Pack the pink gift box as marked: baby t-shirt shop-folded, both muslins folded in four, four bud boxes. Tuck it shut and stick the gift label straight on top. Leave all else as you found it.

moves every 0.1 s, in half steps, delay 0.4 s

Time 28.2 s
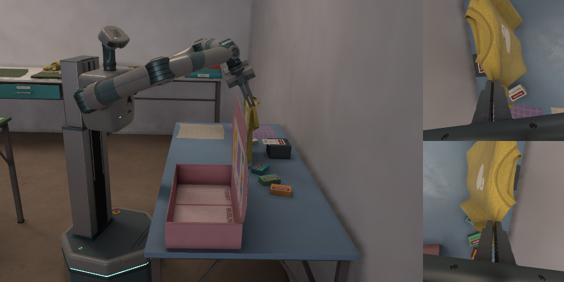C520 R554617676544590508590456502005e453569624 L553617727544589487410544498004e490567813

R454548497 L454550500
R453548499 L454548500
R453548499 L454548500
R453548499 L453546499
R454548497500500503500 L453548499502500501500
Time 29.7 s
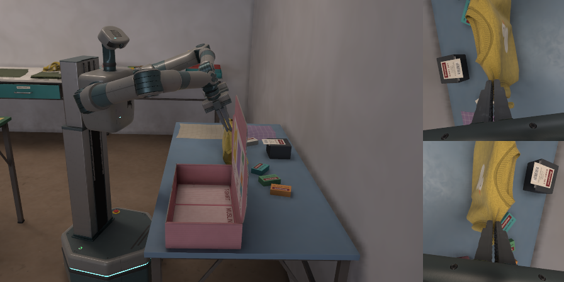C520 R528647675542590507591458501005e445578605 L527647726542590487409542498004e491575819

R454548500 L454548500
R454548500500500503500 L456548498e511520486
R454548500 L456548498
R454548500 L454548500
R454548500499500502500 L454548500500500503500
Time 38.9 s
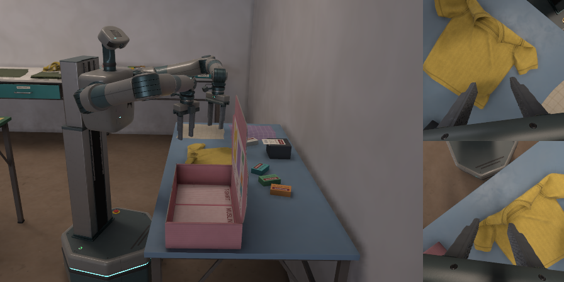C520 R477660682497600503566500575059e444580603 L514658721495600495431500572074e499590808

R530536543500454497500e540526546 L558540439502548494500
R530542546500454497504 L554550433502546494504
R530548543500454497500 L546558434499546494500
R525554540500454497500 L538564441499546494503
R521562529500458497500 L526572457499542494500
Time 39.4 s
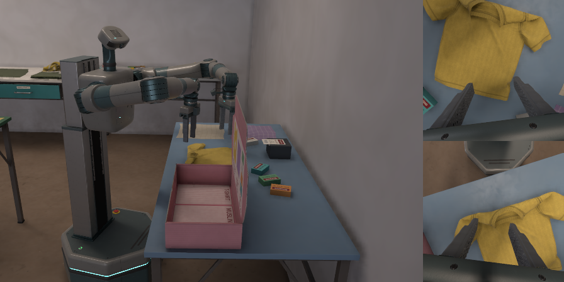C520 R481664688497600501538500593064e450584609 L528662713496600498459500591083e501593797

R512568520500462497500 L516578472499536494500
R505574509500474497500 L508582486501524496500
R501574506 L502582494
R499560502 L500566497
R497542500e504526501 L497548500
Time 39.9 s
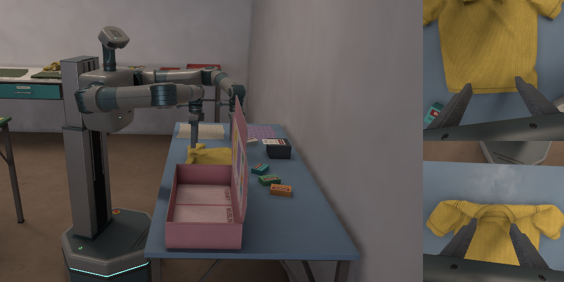C520 R487676696498600500506500600068e458592618 L536675701498600500490500599090e503601781

R497522500e501512498 L497524500
hold
hold
hold
hold
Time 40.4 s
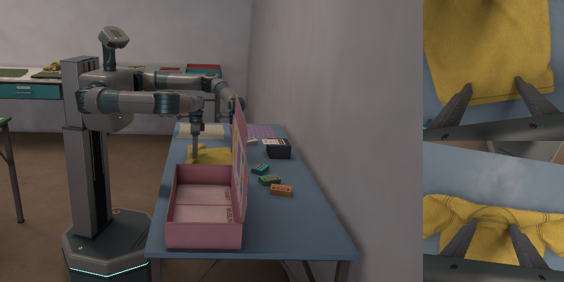C520 R487689697499600499498501600068e460601620 L537690700500600500498500600090e504610778

hold
L499500502
R499500502
R499502502 L497502500
hold
R497502500 L497502500
hold
R497502500
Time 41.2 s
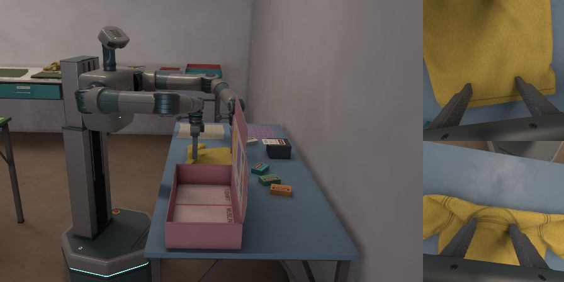C520 R487689697500600500498500600068e460601620 L537691700500600500498500600090e504611778

L499500502
L499502502
R494500501
R487500500 L497502500
R480502500
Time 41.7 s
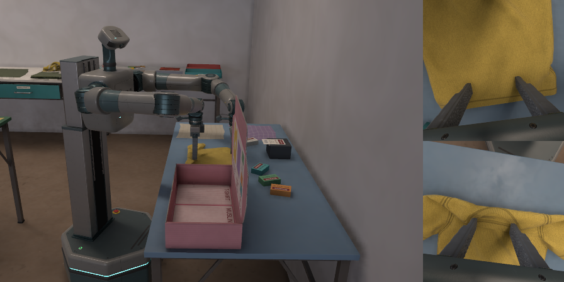C520 R487690697500600499498501600068e460601620 L537691700500600500498500600090e504611778

R476502499 L497500500
R476500499 L498500499
R473500499 L498502499
R474500500
R474500500 L499502502
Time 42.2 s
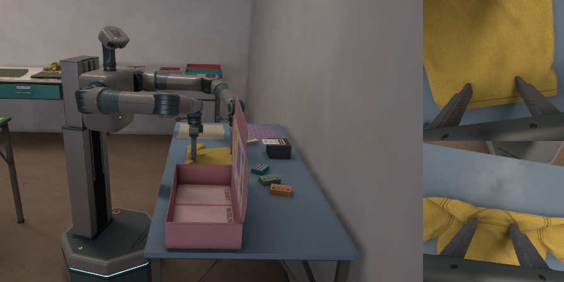C520 R485691697500600499498501600068e460602619 L537692700500600500498500600090e504612778

R474502500
R473502499
R473502499
R474502500
R474500500
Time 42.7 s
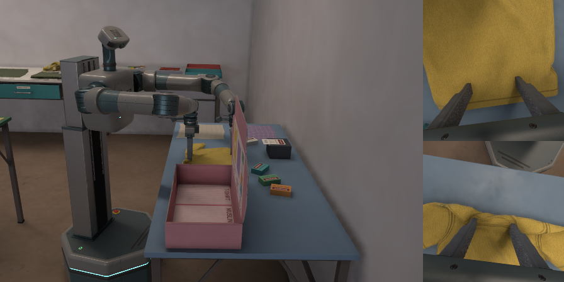C520 R480691697500600499498501600068e459602618 L537693700500600500498500600090e504612777

R474500500
R474500500
R473500502
R474500500
R473500499
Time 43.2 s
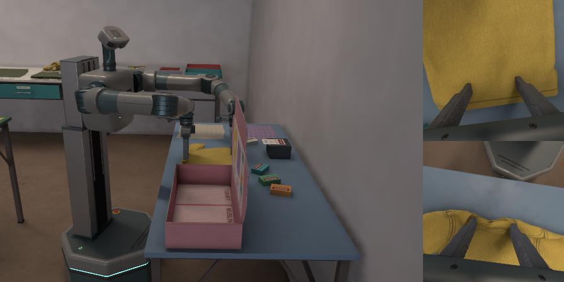C520 R475692697500600499498501600068e459602617 L537693700500600500498500600090e504612777

R473500499
R474500500
R479500501
hold
R493498499
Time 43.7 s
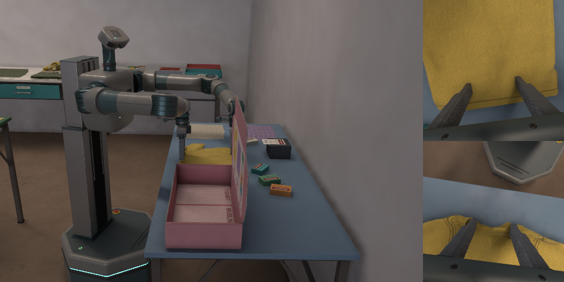C520 R470692697500600499498501600068e458602616 L537693700500600500498500600090e504612777

hold
R497498500
hold
hold
R492500501
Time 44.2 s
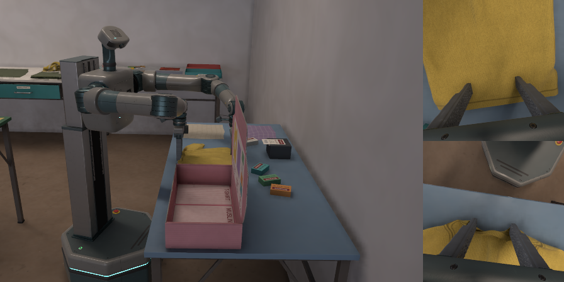C520 R467692697500600499498501600068e458602616 L537693700500600500498500600090e504612777

R484500501
R479502501 L497500500
R477502500
R477502500
R477500500
R477500500
R477500500
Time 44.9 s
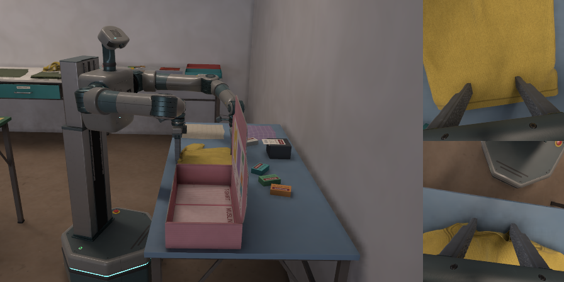C520 R465692697500600499498501600068e458602616 L537693700500600500498500600090e504612777

R477500500
R479500501
R484500501
hold
hold
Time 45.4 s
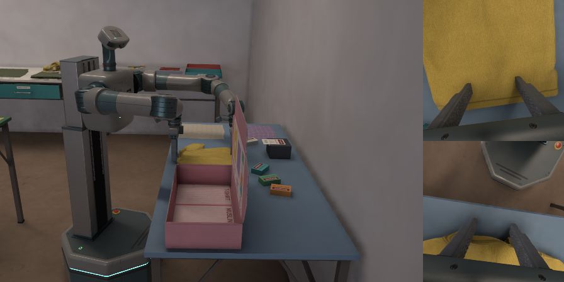C520 R461692697500600499498501600068e458603615 L537693700500600500498500600090e504612777

hold
R499490502 L499492502
R499480502 L499480502500502500500
R500458500501502498500 L499458502
R502438501501502498495 L497436500498502499490
R506418505 L498414503498500499489
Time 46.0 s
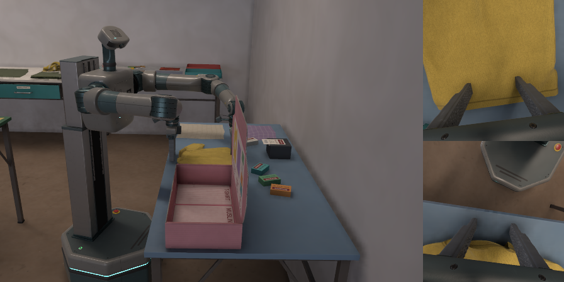C520 R458693696500600499498501600068e458603615 L537693700500600500498500600090e504612777

R511406511500500500491 L498404509500500500488
R521402522e496436515 L502402517
R530406533500500500494e500434526 L502406524500500500490
R540414543 L504414531
R545422553500500500494 L503420538500500500492
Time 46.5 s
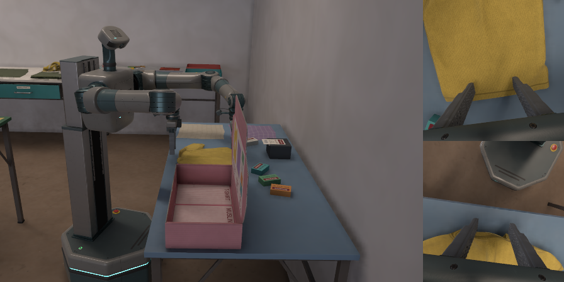C520 R459682697500600500499500600055e457597614 L537682700500600500499500600068e504607779

R552430560 L505428542
R557436564500500500495 L506436545502500501492
R560444567 L506444548
R561450568500500500496 L506450551500500500494
R558458565 L506458548
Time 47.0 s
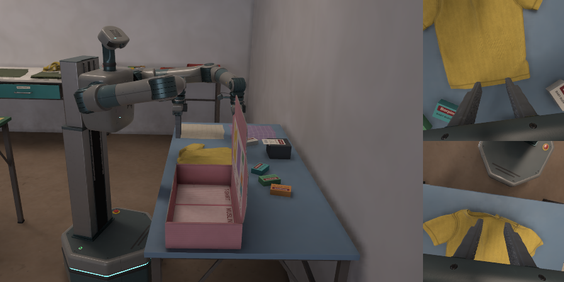C520 R467664705500600500499500600044e457585620 L538664706500600499498501600050e503597783

R552466560e519490563 L504466544
R540476546e513490548 L503476532
R527486531 L501484521
R513492515 L500490510
hold
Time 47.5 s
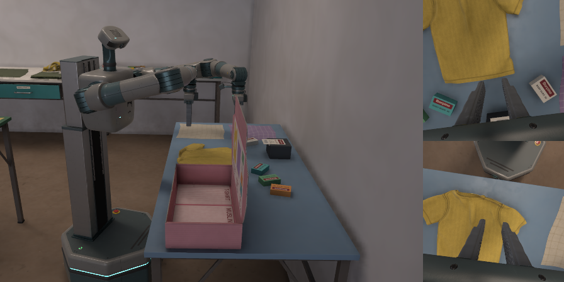C520 R479653718499600500499500600035e462580634 L540654716500600499499501600036e502591792

hold
R497498500501500498500
hold
hold
hold
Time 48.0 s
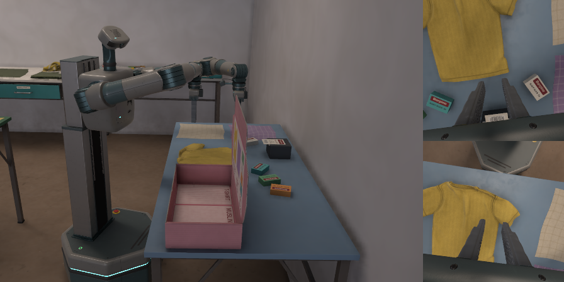C520 R484651724499600500499500600035e464578642 L541651720500600499499501600036e501590795

hold
R498498496 L497498498
hold
hold
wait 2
R498504506 L496504502
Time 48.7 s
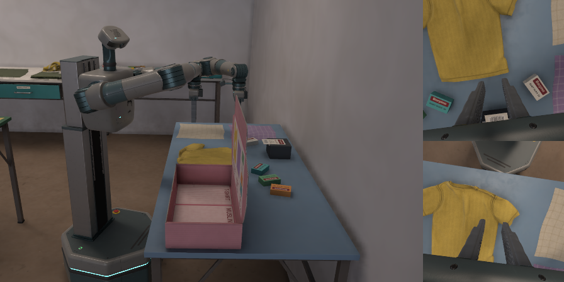C520 R484651724500600500499500600035e464578641 L541651720500600500499500600036e501590795

R497510513500500500497 L498510506500500500496
R499522527 L499522514
R499534540 L501532521500500500497
R501548551 L504546528
R502558560500500500496 L504558531
R503568558 L504568531
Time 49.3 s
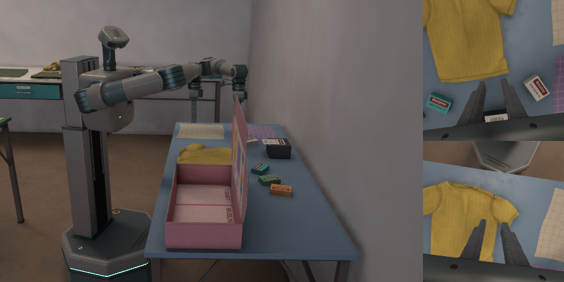C520 R484652725500600500499500600032e464578642 L540652720500600500499500600032e501590796

R501574554501500498497 L502572527500500500495e502536520
R500578546 L501578521
R499582537 L498582519
R498586529 L497586513
R498588522e512554527 L498588509
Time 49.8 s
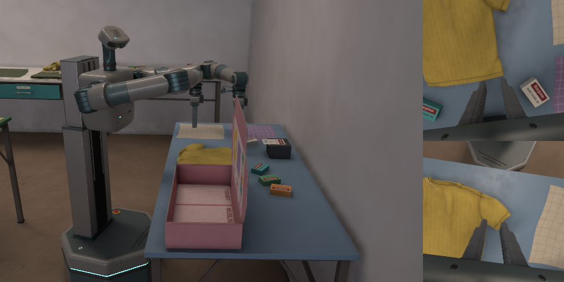C520 R485663736499600500499500600024e468584652 L542663726500600499499501600025e501596801

R499582514 L499582504
R498574506 L499574502
R496556502 L497554500
R497538500 L496536499
R497520500 L497518498
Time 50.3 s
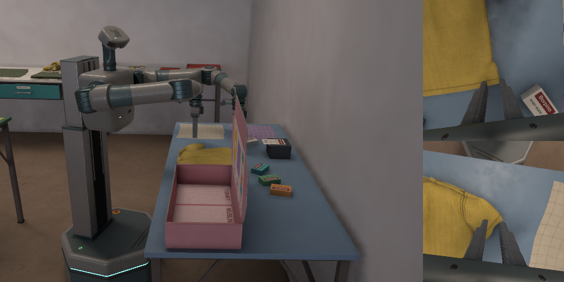C520 R485681743500600500499500600025e471595660 L542681729500600500499500600025e502604804

L498508499
R498500499500500500497
hold
hold
hold
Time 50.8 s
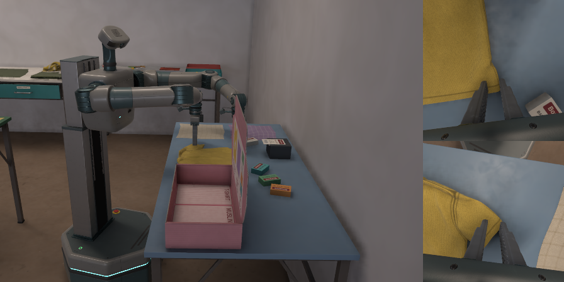C520 R485691744500600500499500600025e472602662 L542691729500600500499500600025e502611804

hold
hold
R498498499500500500503
hold
R498498499500500500497
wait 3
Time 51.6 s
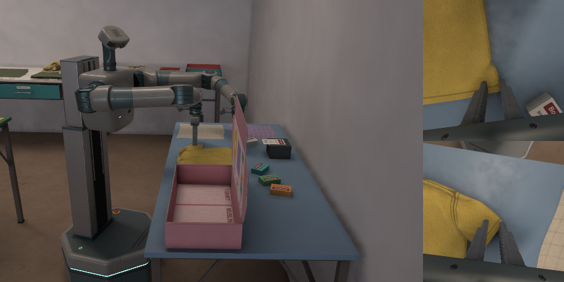C520 R485691744500600500499500600025e472602662 L542691729500600499499501600025e502611804

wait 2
R497498498500500500503
hold
R498500499
R498502499501500498497 L496502499
R498504499 L496504499
R497504500 L497506500
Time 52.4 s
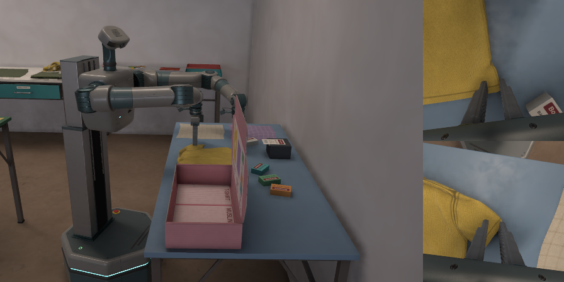C520 R485691744500600500499500600024e472602662 L542691729500600499499501600025e502611804

R497504500 L498506499501500498497
R497506500 L498508499501500498509
R497506498 L497508498
R497506498500500500503 L497506498
L497508500
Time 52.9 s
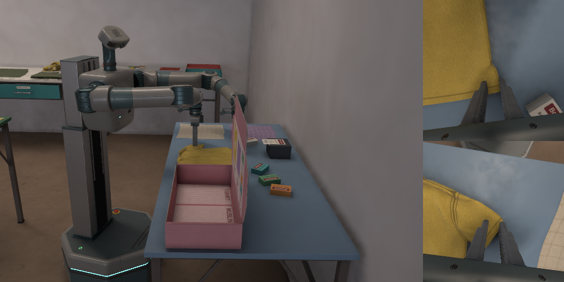C520 R485692743500600501499499600022e472603662 L542692729500600499499501600025e502611804

L497506500
R498504499500500500490 L497506500502500501490
L497506500502500501490
L497506500
L497506500
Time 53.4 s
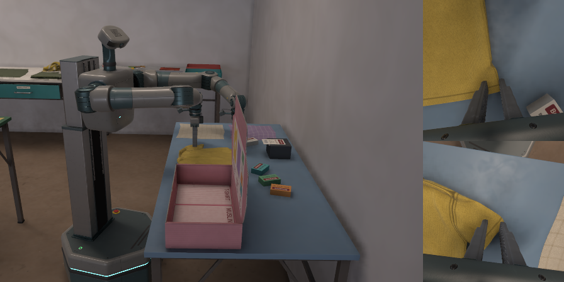C520 R485693744500600501499499600024e472603662 L542693729501600500498500600023e502612804

R498502499500500500494 L497506500500500500495
hold
R498504499
hold
R498504499500500500495 L497504500502500501495
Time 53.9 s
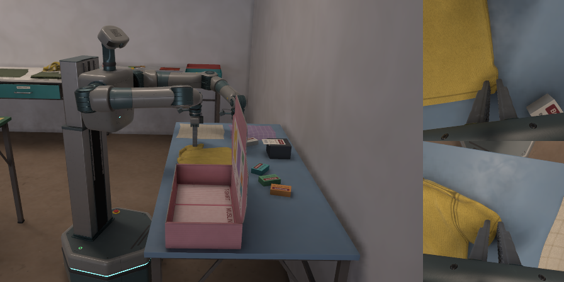C520 R485693744500600501499499600015e472603662 L542693729500600500499500600014e502612804

R498502499
hold
L497506500
R498504499
hold
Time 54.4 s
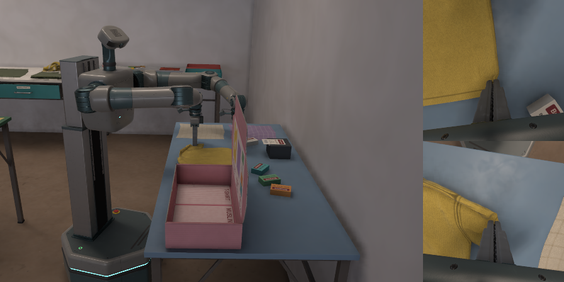C520 R485693744500600501499499600001e472603662 L542693729501600499498501600002e502612804

L497504500
hold
R498502499
L497506500
hold
R498504499
hold
L497504500
hold
L497506500
hold
R498502499
hold
L497504500
R498504499
L497506500
hold
hold
hold
L497504500
hold
L497506500
hold
R498502499
hold
hold
R498504499 L497504500
hold
L497506500
hold
hold
hold
L497504500
hold
L497506500
hold
R498502499
hold
hold
R498504499
L497504500
hold
hold
L497506500
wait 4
R497498498 L497502500
R497492498 L497500500
R496480495 L497494500503500500500
R496466492503498500500 L498488499504500501500
R495454486504498501500 L498480496507500501500
R496448479506498499500 L498474493507500501500
R497446475507500501500 L497472490508500499500
R496448472507500501500 L499474492508500499500
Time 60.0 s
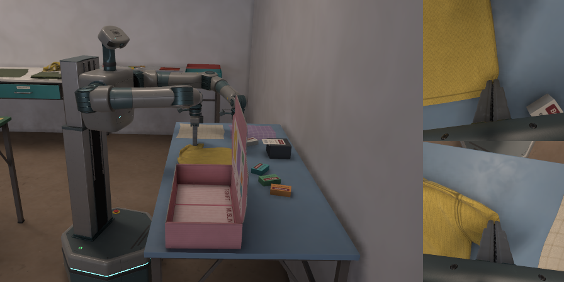C520 R485692743500600500499500600001e472603662 L542693729500600500498500600002e502612804

R496452466509500502500 L497476490510500500500
R497456462510500500500 L499480489510500500500
R495460458510500500500 L498482486510500500500
R496464454510500500500 L498484486510500500500
R497468452510500500500 L496484482510500500500
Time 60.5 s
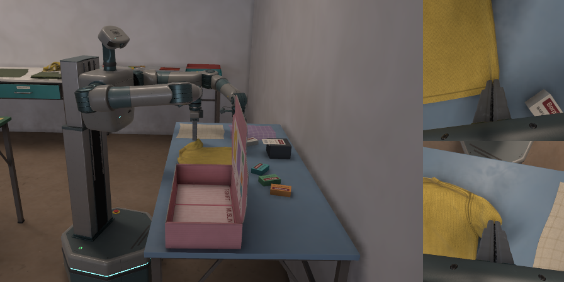C520 R485682740500600505498495600001e471598654 L542688728500600505499495600002e503609800

R496472449510500500500 L498486483510500500500
R497478452509500502500 L498490483510500500500
R496482456507500501500 L498494483508500499500
R497488468 L497496488
R497492478503500500500 L498496493504500498500
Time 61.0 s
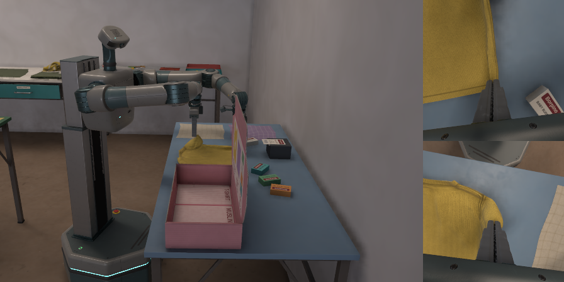C520 R485674731500599512498488599001e468595641 L542685726499599512499488599002e503606793

R497496488 L500496497503500500500
L498498499
hold
hold
R498498499
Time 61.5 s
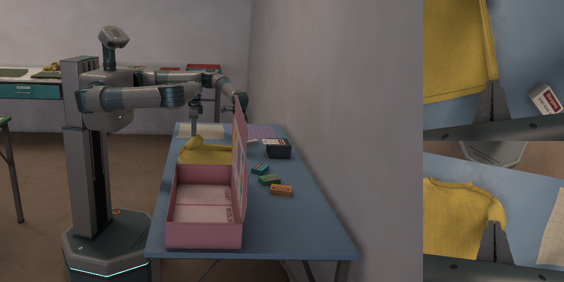C520 R485671723500599516498484599001e464595630 L542684723500599517499483599002e504605787

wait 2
R498498496503500500500
R497500490 L498498496501500498500
R498500480506500499500 L498498493504500498500
R498502470507500498500 L499498489505500496500
R498504460510498497500 L498498486506500495500
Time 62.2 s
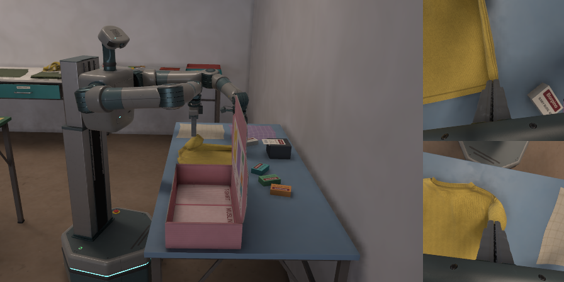C520 R485671722500599517498483599001e464595629 L542684723499598518499482598002e504605786

R498508453511498496500e471518440 L497498485508498493500
R498510453511500496500 L497498485509498495500
R497512452511500496500 L498498483509500495500
R497514452512500497500 L499498484511500493500
R497518452512500497500 L498500483511500493500
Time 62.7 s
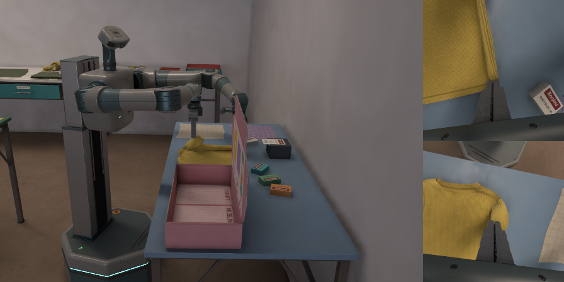C520 R485671717500598521498479598001e461597623 L542684721501598521498479598002e504605783

R498520453512500497500 L497500485511500493500
R499520456512500497500 L497502485511500493500
R497522458514498495500 L498502486511498493500
R499524459514498495500 L499504484511498493500
R498530460515498497500 L498508486512498491500
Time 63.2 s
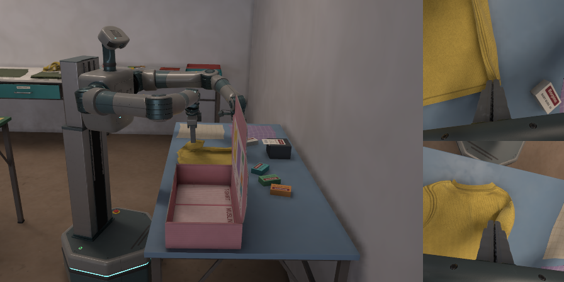C520 R485674707503595530497471596001e454602609 L542684717505596527497473596002e503605776

R500532464516500495500 L498510486512498491500
R497536468516500495500 L497512488510500490500
R498536470514500495500 L499514489509500492500
R498536476514498495500 L497514490508500493500
R499532479511498496500 L498514493508498493500
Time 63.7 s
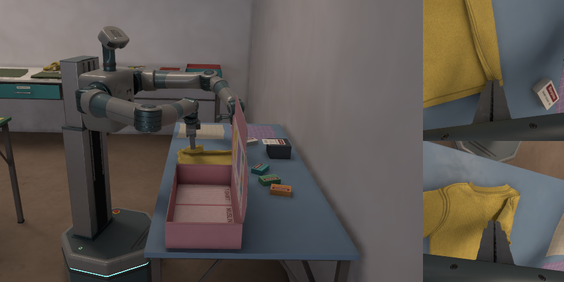C520 R485680698505592539495461592001e445610597 L542685714510593535494465594002e502605768

R499526484508500496500 L498510496
R499516492e486514489 L500506497505500496500
R498508496503500500500e494504495 L500502500
hold
hold
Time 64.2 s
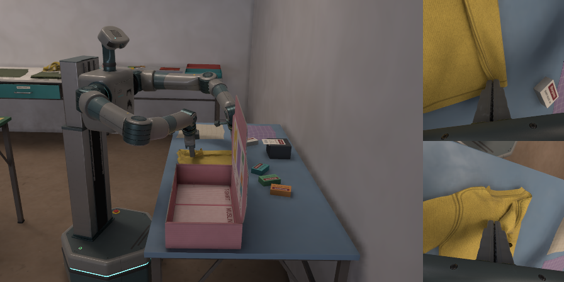C520 R485687692507587548493452588001e436619588 L542689712514590541492460591002e501607761

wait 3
L498498503
R499498504 L498498506
hold
hold
R499500504
hold
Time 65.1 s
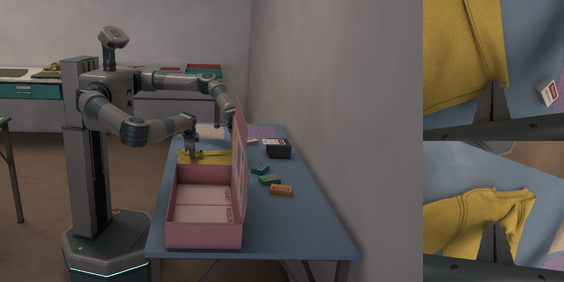C520 R485689691508586550493451587001e434621587 L542689711515589543491458590002e501608759

hold
R498498499 L499498502
R500498497501500498500 L498498499
R501498493503500500500 L498500496
R500500490 L498500493
R503500487504500501500 L499500494
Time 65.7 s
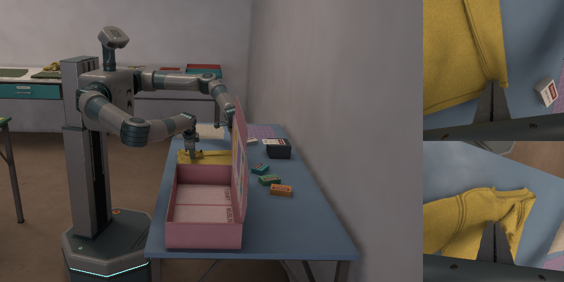C520 R485689692508586550493451587001e434621587 L542689712515589543491458590002e501608760

R503500487 L499500494
R501500488503500500500 L499500494
R501500493503500500500
hold
R498498499
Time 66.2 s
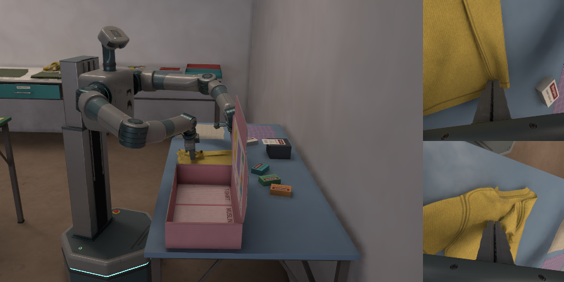C520 R485689690508586551493449586001e432622586 L542690710515589543491458590002e500608758

hold
R499498502
hold
hold
hold
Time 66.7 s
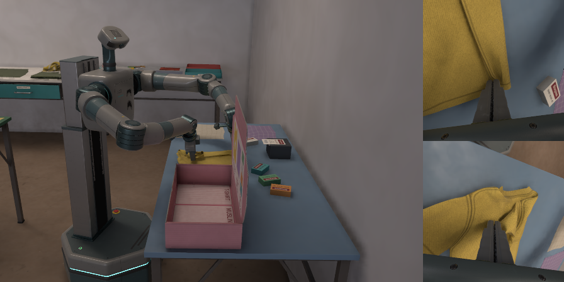C520 R486690688508584553493447585001e430623584 L542690709515589543491458590002e500608757

R499498502500500500507 L497496500500500500507
R498496499500500500518 L498494499500500500518
R498490493498500499500 L498490493
R498482486496500499505 L500484487497500500504
R498472476491500498500 L497472478494500498500
R497462468486502499500 L498460470490502497500
R496454466477502497500 L494452465484504495500
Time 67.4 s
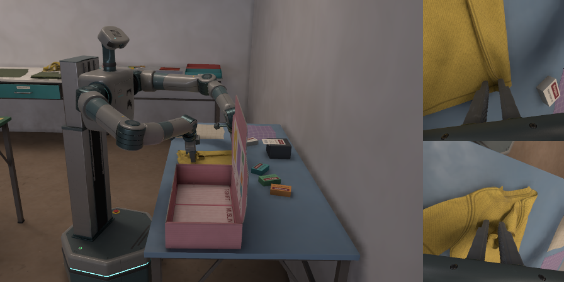C520 R486690688508584553493447585019e430623584 L542689709515589543491458590020e500608757

R495448468470504497500 L493446464478504493500
R495444474465504496500 L491442463473504492500
R496442476464504495500 L491438465472506491500
R494438478465504496500e528422526 L490434464472506491500
R493434477466504494500e525420530 L488432463469508491500
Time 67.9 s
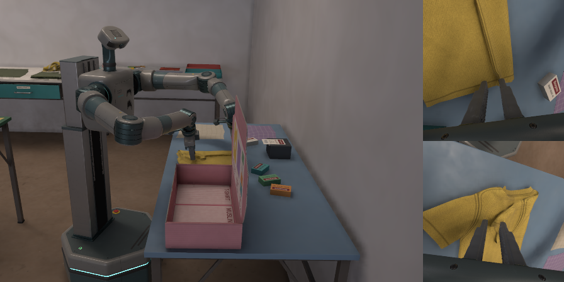C520 R485683682509589545493455589024e429617583 L542683703517591537492464593024e500605756

R491430475468504495500e521422529 L485430463471508492500
R490428477471504495500e516428528 L487426465471508492500
R490430480472504496500e513432525 L485428468472508494500
R491434483477504497500e510436526 L488432470475506493500
R491442485480504497500 L487444475479506494500
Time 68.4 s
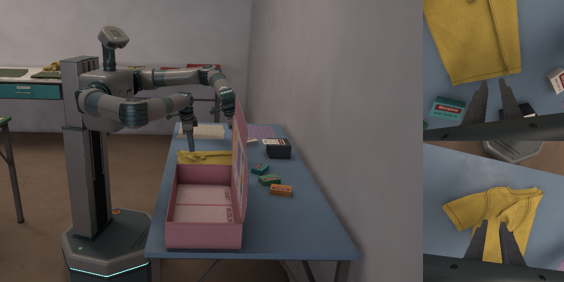C520 R485671676514597522495478598024e434602587 L540670695525595517494484599024e501597765

R493452489484504498500 L489454481482504497500
R495466494488502499500 L493466487487504497500
R496476495 L493476492
R497486498496500499500 L497486498
R498494499497500500500
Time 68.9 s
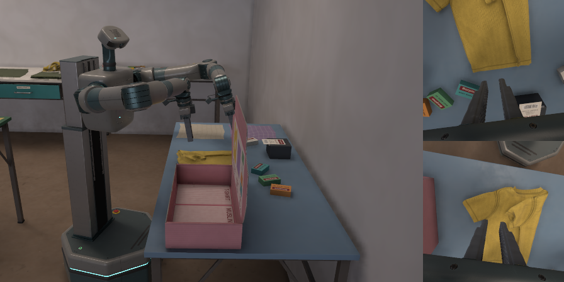C520 R483658672517598505497496600024e436587592 L538657689530595499499502600024e501590773

R497498500
hold
hold
R498502496 L500504497
R500508490499500502500 L503510492500500503500
